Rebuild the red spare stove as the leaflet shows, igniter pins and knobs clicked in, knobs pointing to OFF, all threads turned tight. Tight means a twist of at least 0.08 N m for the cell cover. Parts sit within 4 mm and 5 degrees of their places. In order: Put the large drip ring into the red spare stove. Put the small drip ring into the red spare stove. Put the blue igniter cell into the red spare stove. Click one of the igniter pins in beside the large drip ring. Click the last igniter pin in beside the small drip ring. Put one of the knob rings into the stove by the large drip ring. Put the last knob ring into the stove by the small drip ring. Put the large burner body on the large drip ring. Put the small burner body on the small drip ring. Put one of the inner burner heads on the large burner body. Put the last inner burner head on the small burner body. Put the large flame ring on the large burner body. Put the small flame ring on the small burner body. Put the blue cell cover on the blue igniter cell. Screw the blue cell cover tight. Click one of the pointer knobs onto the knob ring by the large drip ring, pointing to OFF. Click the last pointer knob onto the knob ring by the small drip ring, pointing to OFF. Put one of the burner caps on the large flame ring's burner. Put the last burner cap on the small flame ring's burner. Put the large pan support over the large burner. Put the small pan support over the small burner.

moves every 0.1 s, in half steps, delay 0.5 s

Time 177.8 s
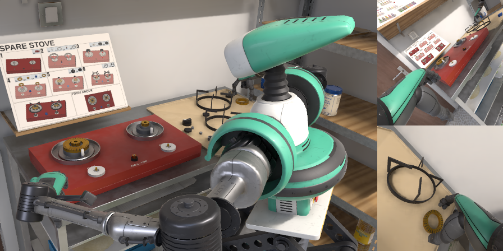C526 R574672689500600500422500563076t515501625i523592625m506592625r490540566l479539560e622614598 L428652444494592538513539409090t515506625i521401626m504401625r488400622l472401604e505602369

Rt500499500m500499500
Rt500505500i500497500m500497500r500500499l500500499
Rt500511501i500494501m500493500r500500497l500500497
R500500500t500517500i500491500m500491499l501500497
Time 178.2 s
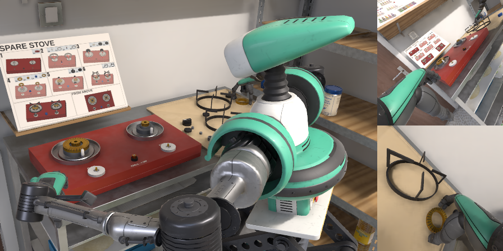C526 R574677689500600499423500563076t515501625i523592625m506592625r490540566l479539560e621614598 L428652444494592538513539409090t515506625i521401626m504401625r488400622l472401604e505602369

Rt500517499i500492500m500492499r500500497
R498494501t501515498i500493499m500493499r500500497l501501498
R498482501t501515498i499492499m500492499l501500498
R500470500t501515498i499490499m500489499r500500497l500500498
R500462500t500516498i499489499l500500498
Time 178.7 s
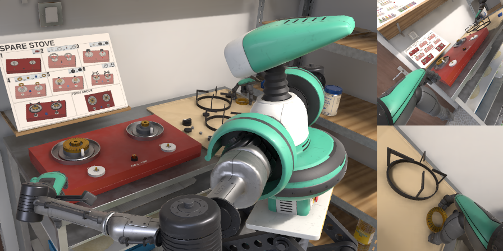C526 R575677689500600499423500563071t515503625i523589626m506589625r490540564l478539559e621614598 L428652444494592538513539409090t515506625i521401626m504401625r488400622l472401604e505602369

R500468500r500501497l500500498
Rt500518498l500501498
R500496500
Ri499492500r499501499l500501498
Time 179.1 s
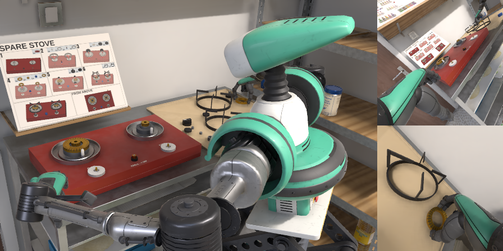C526 R574676689500600499423500563059t516511625i524584625m506585625r490540561l479540555e621614598 L428652444494592538513539409090t515506625i521401626m504401625r488400622l472401604e505602369

hold
R499486496
R496464493500498500500t501518498r500501499l500501500
R485446482499496498500e508510493
